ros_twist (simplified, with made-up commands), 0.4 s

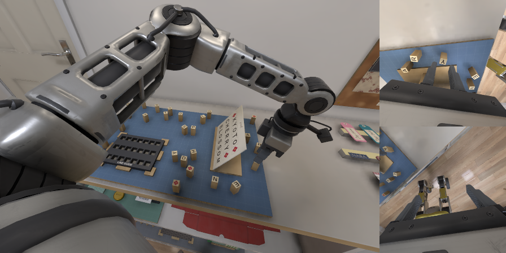R 289 -170 264, 0 0 -100, 0 -100 0, 110. L 460 54 83, -2 17 -99, -100 -8 0, 30. Base. Head 37 40. Camera 107 51 433, 61 46 -65, 60 -80 0

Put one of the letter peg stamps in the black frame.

right_twist: {linear: {x: 0.000, y: 0.000, z: 0.000}, angular: {x: 0.00, y: 0.00, z: 0.00}}
right_gripper: {position: 0.110}
left_twist: {linear: {x: 0.000, y: 0.001, z: -0.067}, angular: {x: 0.00, y: 0.00, z: -0.01}}
left_gripper: {position: 0.030}
cmd_vel: {linear: {x: 0.000, y: 0.000}, angular: {z: 0.000}}
head: {pan: 0.00, tilt: 0.00}
